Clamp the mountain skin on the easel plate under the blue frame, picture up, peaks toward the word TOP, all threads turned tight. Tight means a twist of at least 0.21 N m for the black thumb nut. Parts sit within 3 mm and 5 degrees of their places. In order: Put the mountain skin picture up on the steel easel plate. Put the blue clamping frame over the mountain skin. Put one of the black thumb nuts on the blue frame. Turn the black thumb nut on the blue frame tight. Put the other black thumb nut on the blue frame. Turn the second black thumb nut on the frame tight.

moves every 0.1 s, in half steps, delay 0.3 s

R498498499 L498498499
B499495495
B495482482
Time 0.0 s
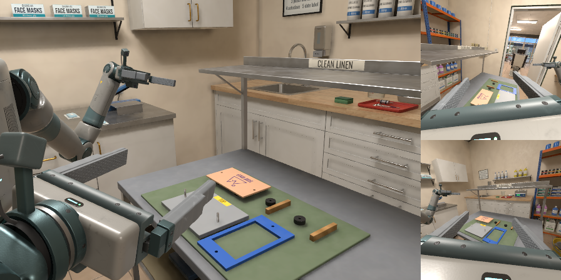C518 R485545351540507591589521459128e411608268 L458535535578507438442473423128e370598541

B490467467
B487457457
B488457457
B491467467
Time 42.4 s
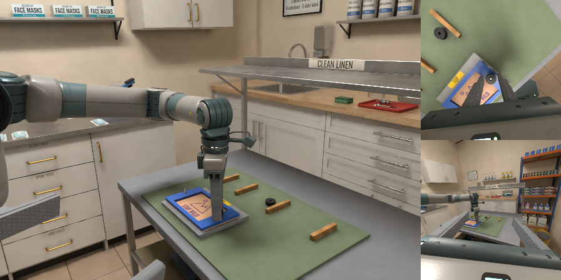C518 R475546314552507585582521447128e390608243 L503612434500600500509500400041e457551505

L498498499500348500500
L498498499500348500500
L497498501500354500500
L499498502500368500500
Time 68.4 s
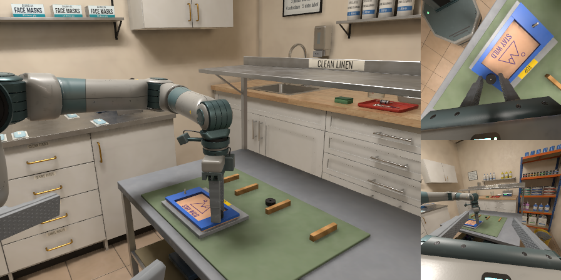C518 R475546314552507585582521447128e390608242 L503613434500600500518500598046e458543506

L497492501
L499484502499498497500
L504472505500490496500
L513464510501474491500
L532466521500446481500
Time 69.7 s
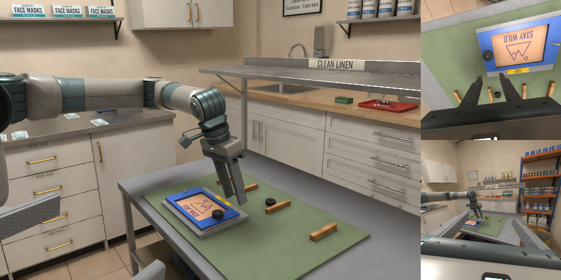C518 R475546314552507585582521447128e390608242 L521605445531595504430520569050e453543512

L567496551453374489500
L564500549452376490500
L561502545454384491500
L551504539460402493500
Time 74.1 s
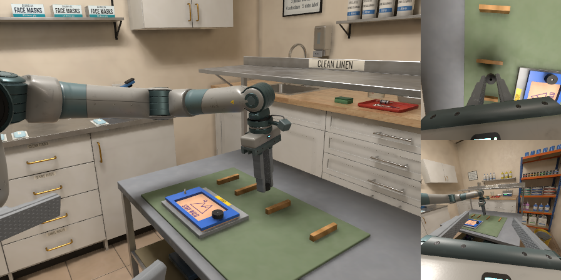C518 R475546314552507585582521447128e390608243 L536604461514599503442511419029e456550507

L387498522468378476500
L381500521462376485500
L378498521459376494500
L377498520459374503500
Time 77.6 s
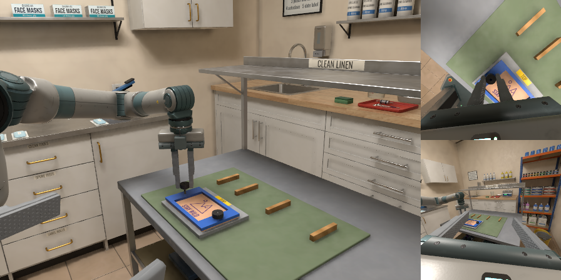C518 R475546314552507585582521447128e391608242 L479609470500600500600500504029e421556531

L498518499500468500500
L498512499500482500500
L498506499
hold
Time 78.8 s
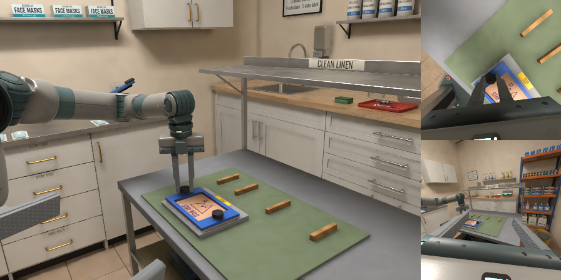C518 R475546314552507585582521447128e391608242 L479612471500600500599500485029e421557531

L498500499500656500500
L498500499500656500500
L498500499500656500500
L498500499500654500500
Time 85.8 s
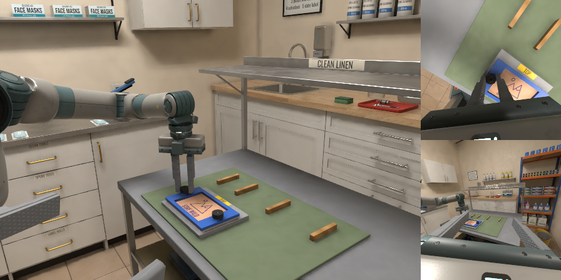C518 R475546314552507585582521447128e391608242 L479612470500600500585500448029e421556531

L500498500500654500500e503486502
L500498500500654500500
L500498500500654500500
L500498500500654500500
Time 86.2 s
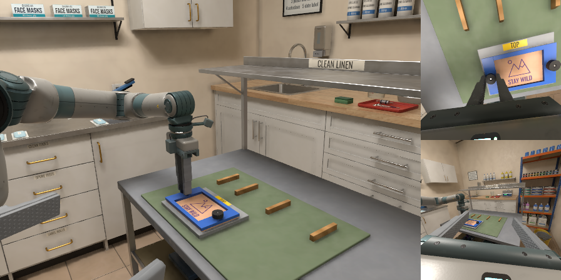C518 R475546314552507585582521447128e391608242 L479612471500600500529500404029e421555531

L500498500498654499500
L500498500498654499500
L500498500500654500500
L498498499500654500500
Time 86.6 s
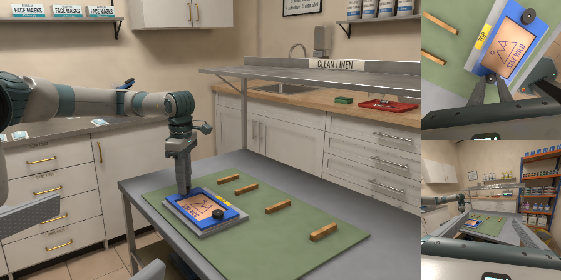C518 R475546314552507585582521447128e391608242 L479612471500600500440500420029e421553532

L498498499500654500500e501490503
L498498499500654500500
L498498499500652500500
L498498499500652500500
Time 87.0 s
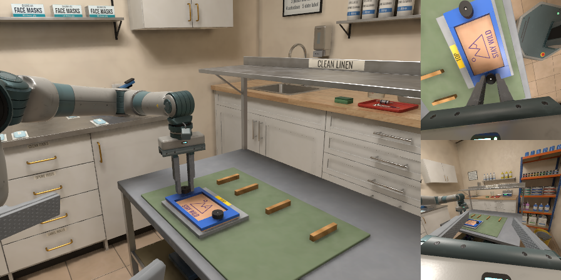C518 R475546314552507585582521447128e391608242 L479612471500600500402500481029e421552532

L498498499500654500500
L498498499500654500500
L498498499500654500500e505488499
L498498499500654500500
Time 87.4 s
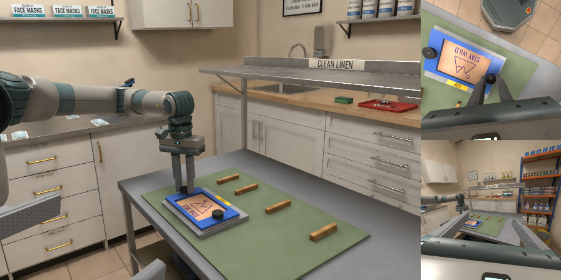C518 R475546314552507585582521447128e391608242 L479612471500600500426500567029e421551532

L498498499500652500500
L498498499502646501500
L498498499502632501500
L498496499500594500500
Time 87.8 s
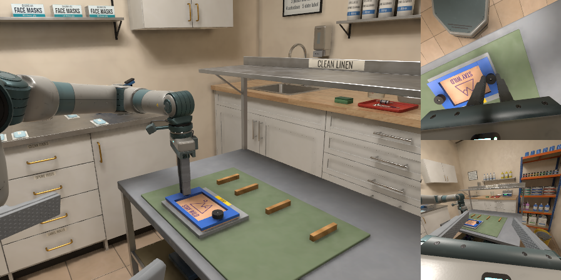C518 R475546314552507585582521447128e391608242 L479612471500600500500500600029e421549533

hold
L497496501501522498500
hold
hold
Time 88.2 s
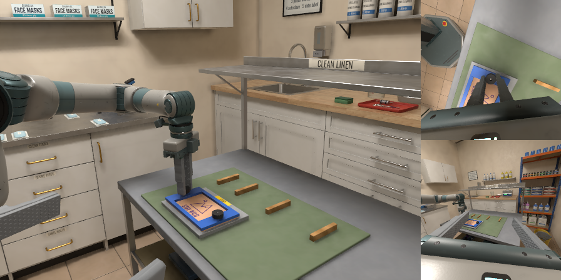C518 R475546314552507585582521447128e391608242 L479612470500600500556500583029e421549532

hold
L498498499500462500512
L498498499500420500500
L498498499500382500500
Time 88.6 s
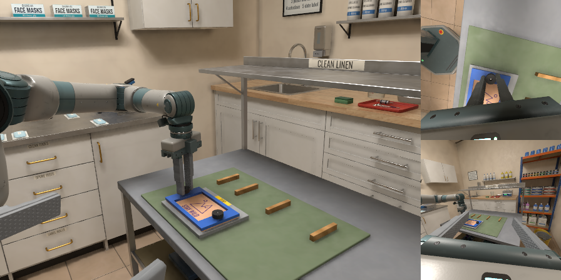C518 R475546314552507585582521447128e390608242 L479612470500600500558500581029e421549533

L497500501500362500500e501506498
L497500501500352500500
L500498500500348500500
L498498499500346500500
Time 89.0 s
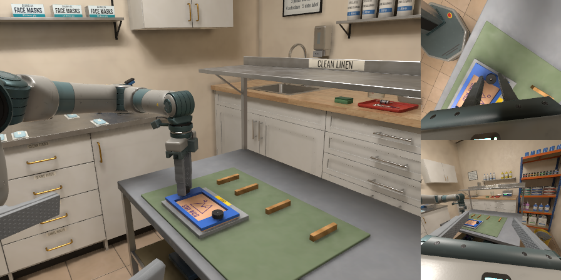C518 R475546314552507585582521447128e390608242 L479613470500600500501500600041e421550532

L498498499500346500500e500506500
L497500501500346500500
L499498502500348500500
L499498502500348500500
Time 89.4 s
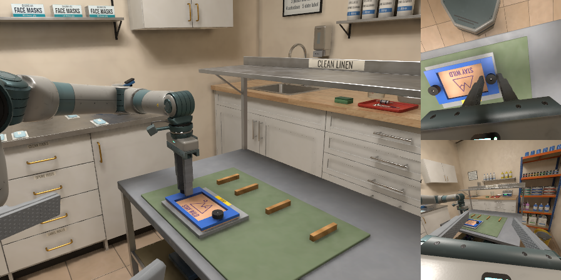C518 R475546314552507585582521447128e391608242 L479613470500600500427500568041e421551532

L498498499500346500500
L498498499500346500500
L498500499501346498500e501506498
L498498499501346498500
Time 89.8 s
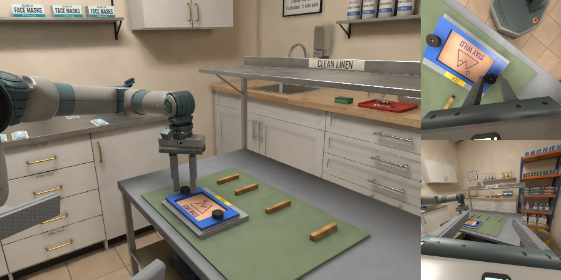C518 R475546314552507585582521447128e391608242 L479612471500600500400500502041e421552532

L498498499501346498500
L498498499498346499500
L498498499498348499500
L497500501500348500500
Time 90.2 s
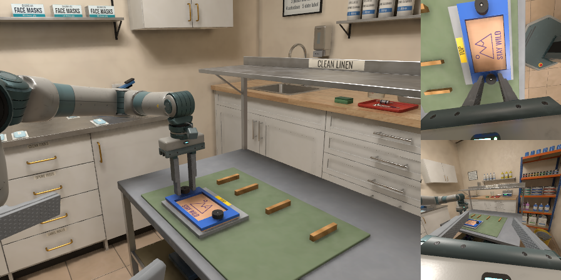C518 R475546314552507585582521447128e390608242 L479612471500600500431500427041e421553532

L497500501500348500500e501506498
L498498499500346500500
L498498499500346500500
L498498499500346500500
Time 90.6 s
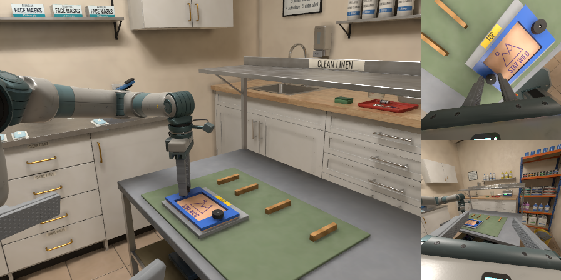C518 R475546314552507585582521447128e390608242 L479613471500600500518500402041e421555531

L498498499500346500500
L497498501500346500500
L497498501500348500500
L497500501500354500500e501506498
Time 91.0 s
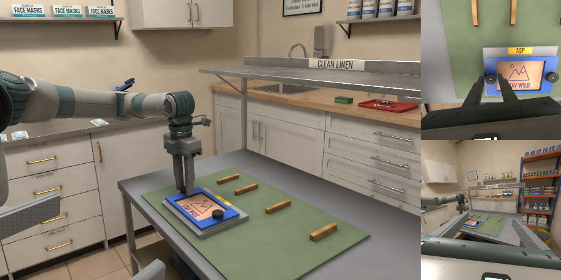C518 R475546314552507585582521447128e391608242 L479612470500600500585500447041e421556531

L500498500500368500500
L500498500500406500500
hold
hold
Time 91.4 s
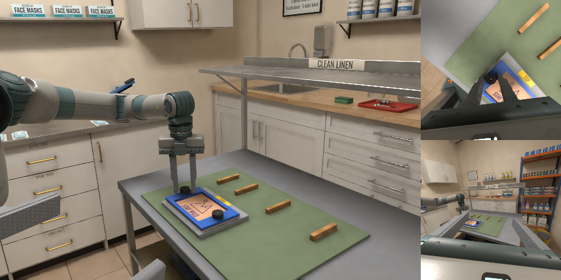C518 R475546314552507585582521447128e391608242 L479613470500600500599500514041e421558531

hold
hold
hold
L497498501500538500483
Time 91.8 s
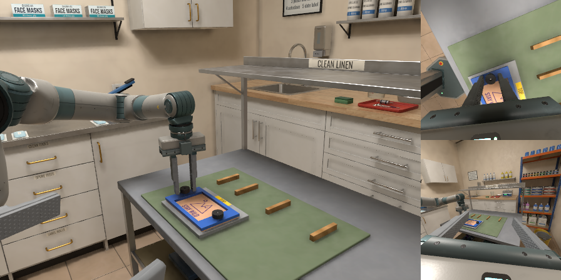C518 R475546314552507585582521447128e391608242 L479613471500600500593500536041e421558531

L497498501500578500500
L497498501501618498500
L500498500501638498500
L500498500501648498500
L500498500500652500494
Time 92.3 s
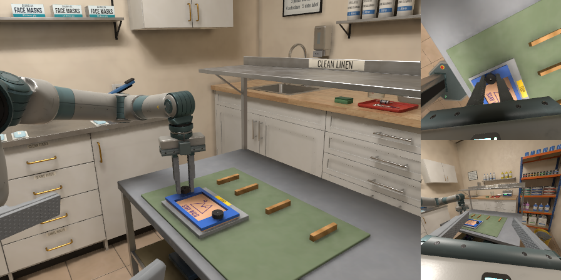C518 R475546314552507585582521447128e391608242 L479613470500600500599500514029e421557531

L500498500500652500500
L500498500500652500500e503484502
L500498500500654500500
L500498500500654500500
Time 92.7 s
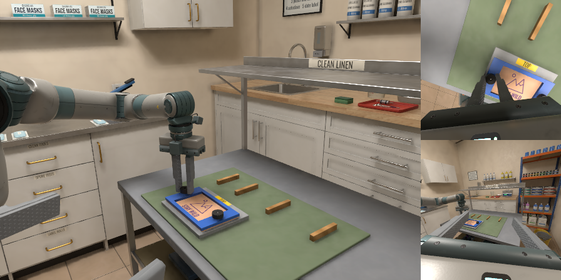C518 R475546314552507585582521447128e391608242 L479613470500600500573500431029e421556531

L500498500500654500500
L500498500500654500500
L500498500501654498500
L500498500501654498500
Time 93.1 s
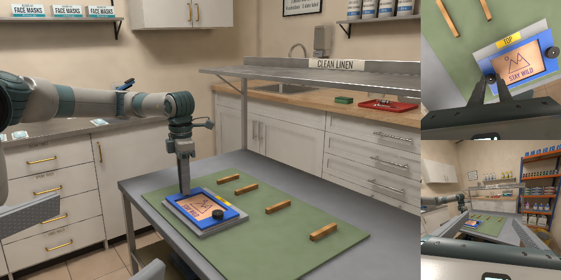C518 R475546314552507585582521447128e391608242 L479613471500600500498500400029e421554532

L500498500501654498500
L500498500501654498500
L498498499500654500500e504488500
L498498499500654500500
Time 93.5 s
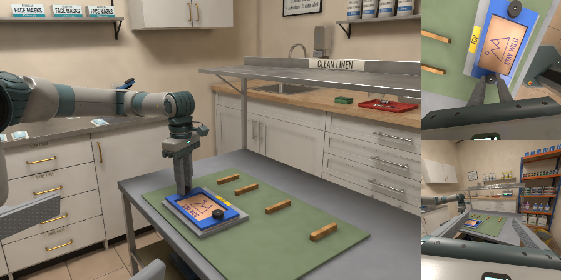C518 R475546314552507585582521447128e391608242 L479613471500600500425500434029e421553532

L498498499500654500500
L498498499500654500500
L498498499500654500500
L498498499500654500500
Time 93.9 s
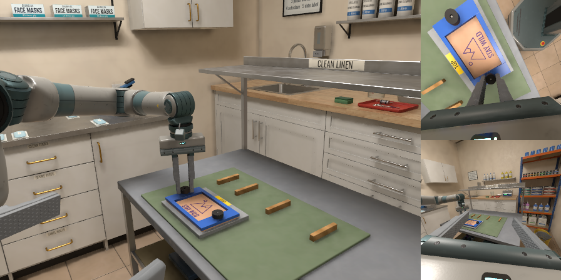C518 R475546314552507585582521447128e390608242 L479613471500600500401500512029e421552532

L498496499500654500500
L498496499500654500500e501490503
L498496499500652500500
L498496499500652500500
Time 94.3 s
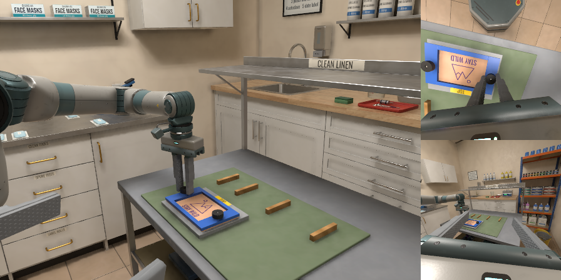C518 R475546314552507585582521447128e390608242 L479613471500600500442500581029e421551532

L498496499500646500500
L498496499500632500500
L498496499500594500500
hold
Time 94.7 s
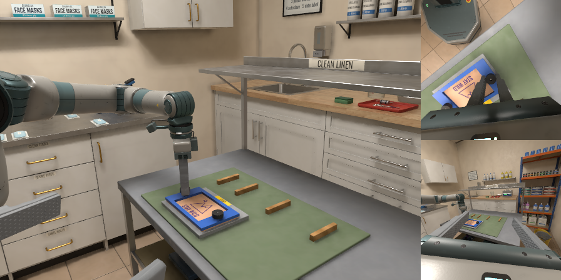C518 R475546314552507585582521447128e391608242 L479613471500600500510500599029e421549532

hold
hold
hold
hold
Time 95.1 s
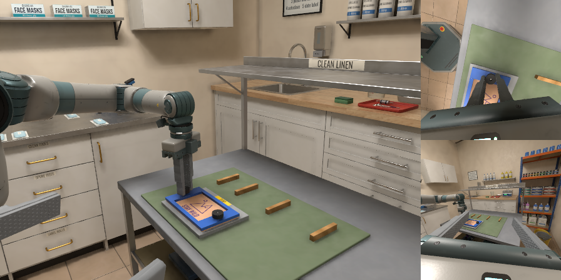C518 R475546314552507585582521447128e391608242 L479613470500600500557500582029e421549532

L498498499500462500513
L498498499500422500500e503498499
L497500501500384500500
L497500501500364500500
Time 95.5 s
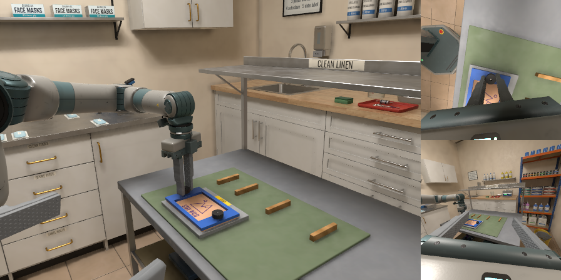C518 R475546314552507585582521447128e391608242 L479613470500600500555500583040e421549532

L497500501500352500500
L497498501500348500500
L498498499500346500500
L500498500500346500500
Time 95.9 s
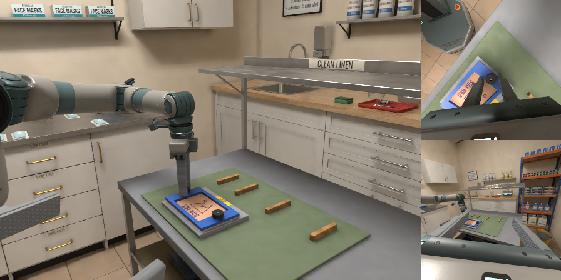C518 R475546314552507585582521447128e391608242 L479613471500600500481500598042e421550532

L498498499500346500500
L497498501500346500500e501504498
L498498499500348500500
L498498499500348500500
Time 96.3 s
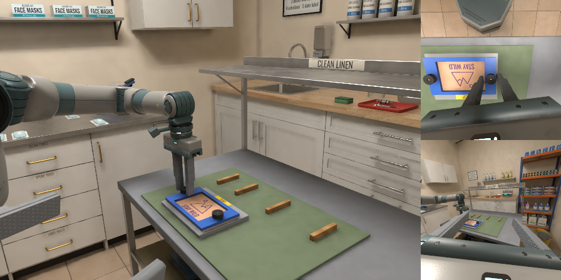C518 R475546314552507585582521447128e391608242 L479613470500600500414500552042e421551532

L498500499500348500500
L497498501501346498500
L497498501501346498500
L498498499501346498500e501506498
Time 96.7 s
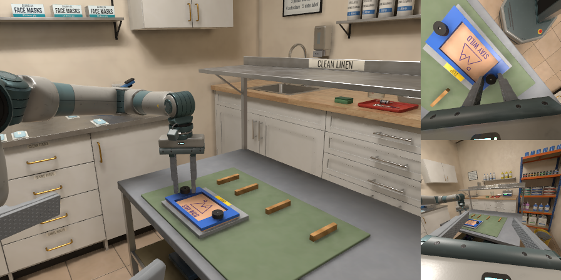C518 R475546314552507585582521447128e390608242 L479613470500600500402500482042e421552532

L498498499500346500500
L498498499498346499500
L498498499498346499500
L497500501500346500500
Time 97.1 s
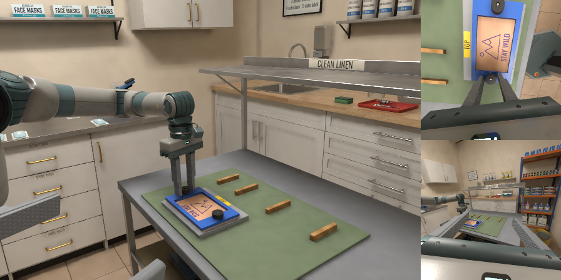C518 R475546314552507585582521447128e390608242 L479613470500600500448500415042e421554532

L497498501500346500500
L500498500500346500500
L498498499500348500500e501508498
L500498500500348500500
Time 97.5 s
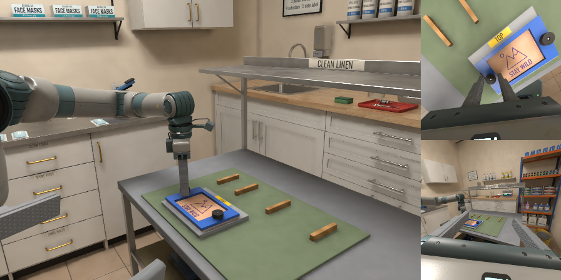C518 R475546314552507585582521447128e390608243 L479613471500600500528500404042e421555531

L497500501500348500500
L497498501500348500500
L497498501500354500500
L498498499500368500500
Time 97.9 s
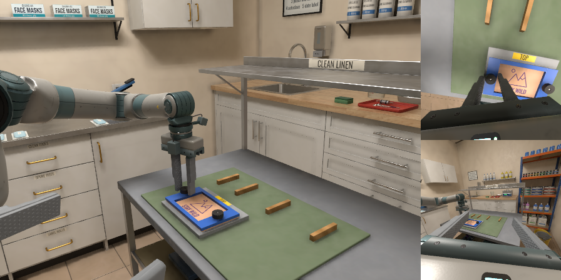C518 R475546314552507585582521447128e390608242 L479613471500600500594500465042e421557531

L498498499500406500500e505504496
hold
hold
L499498502500494500500
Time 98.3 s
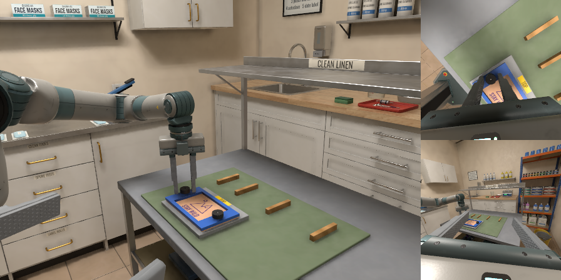C518 R475546314552507585582521447128e391608242 L479613470500600500596500527042e421559531

hold
hold
L498500499500538500483
L498498499500578500500
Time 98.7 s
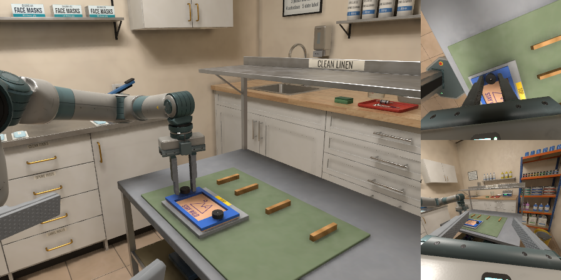C518 R475546314552507585582521447128e391608242 L479613471500600500593500536042e421558531

L498498499501618498500
L498498499500638500500
L498498499500648500494
L498498499500652500500
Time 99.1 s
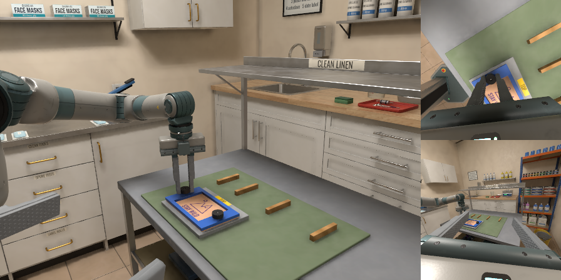C518 R475546314552507585582521447128e391608242 L479613471500600500600500496029e421558531

L498498499500654500500e503486502
L498498499500654500500
L498498499500654500500
L498498499500654500500
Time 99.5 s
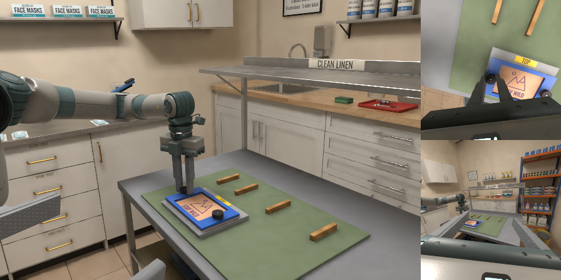C518 R475546314552507585582521447128e391608242 L479613471500600500565500424029e421556531

L498498499500654500500
L498498499500654500500
L498498499500654500500
L498498499500654500500e500486504
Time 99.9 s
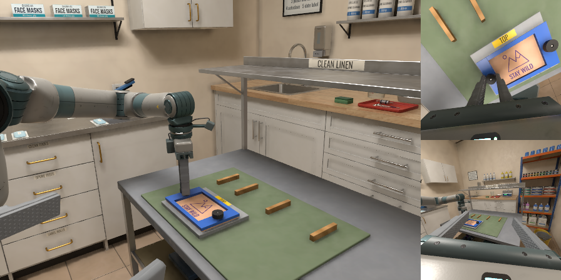C518 R475546314552507585582521447128e391608242 L479613471500600500487500401029e421555531

L498498499500654500500
L498498499500652500500
L498498499500652500500
L498498499500654500500
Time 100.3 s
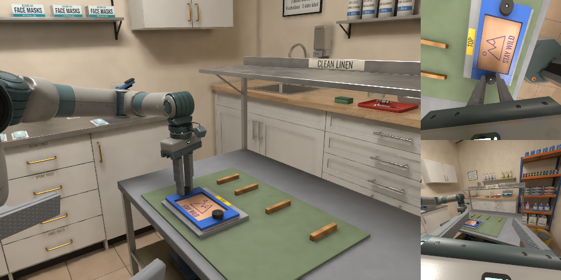C518 R475546314552507585582521447128e391608242 L479613471500600500418501443029e421553532

L498498499500654500500
L498498499502654501500
L498498499502654501500
L498498499502654501500e503488502
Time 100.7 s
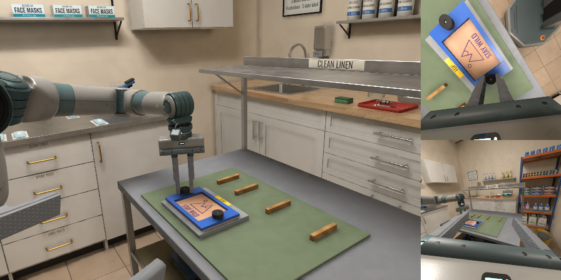C518 R475546314552507585582521447128e391608242 L479613471501600500402501522029e421552532

L498498499502654501500
L498498499502654501500
L498498499502654501500
L498498499502652501500
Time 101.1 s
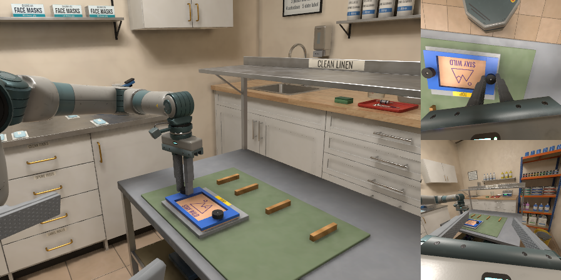C518 R475545314552507585582521447128e391608242 L479613471500600500442500581029e421550532

L498498499500646500500
L498498499501632498500
L498498499501594498500
hold
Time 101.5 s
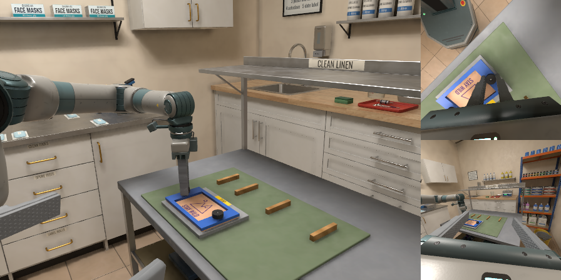C518 R475546314552507585582521447128e390608242 L479613471500600500530500596029e421549532

hold
hold
hold
hold
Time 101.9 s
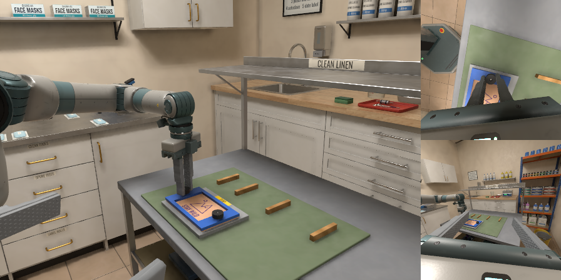C518 R475546314552507585582521447128e390608242 L479613471500600500558500582029e421549533

L498498499500472500512
L498498499500442500500
L500500500500402500500e503500499
L499500502501376498500
L499498502501358498500
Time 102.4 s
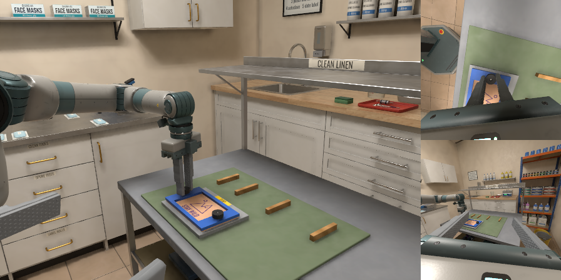C518 R475546314552507585582521447128e390608242 L479613470500600500549500587041e421549532

L497498501500350500500
L498498499500348500500
L498498499500348500500
L500498500500346500500
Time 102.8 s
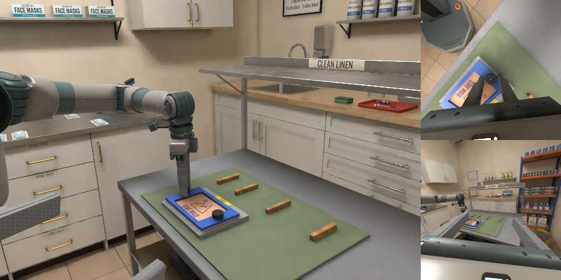C518 R475546314552507585582521447128e391608242 L479613471500600500490500600041e421550532

L497498501500346500500
L497500501500346500500e501504498
L498498499500346500500
L498498499500346500500
